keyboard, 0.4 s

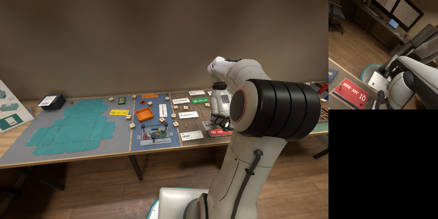R 299 518 424, 0 100 1, 15 1 -99, 30, tips 22 32 158, 23 101 158, 9 64 89, -15 61 80, -31 59 72. Base. Camera 1433, 0 69 72, 100 0 0

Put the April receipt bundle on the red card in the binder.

> d5 s1 e2 x15
